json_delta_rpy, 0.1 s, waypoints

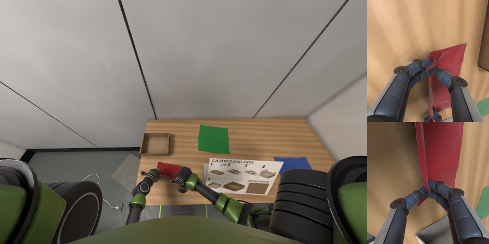R 249 -9 25, 37 -7 -93, 91 -16 37, 0, tips 0 -6 146, 12 5 147, -12 6 147. L 282 181 24, 22 -8 -97, 91 -33 24, 0, tips 0 8 145, 12 -2 147, -12 -2 147. Base. Camera 102 0 971, 56 0 -83, -1 -100 0

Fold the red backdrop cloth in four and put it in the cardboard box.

{"right": {"position": {"x": -0.5, "y": -1.0, "z": -0.7}, "rotation": {"roll": -0.2, "pitch": 0.0, "yaw": -0.3}, "thumb": {"thumb_x": 0.0, "thumb_y": -6.1, "thumb_z": -1.0}, "index": {"index_x": 0.0, "index_y": 7.0, "index_z": -1.0}, "middle": {"middle_x": 0.0, "middle_y": 7.0, "middle_z": -1.0}}, "left": {"position": {"x": 0.1, "y": -0.2, "z": -0.1}, "rotation": {"roll": 0.0, "pitch": 0.1, "yaw": -0.2}, "grip": 0.01, "thumb": {"thumb_x": 0.0, "thumb_y": 5.1, "thumb_z": -1.0}, "index": {"index_x": 0.0, "index_y": -10.0, "index_z": -1.0}, "middle": {"middle_x": 0.0, "middle_y": -10.1, "middle_z": -1.0}}, "base": {"forward": 0.1, "left": 0.3, "turn_left": 0.1}}
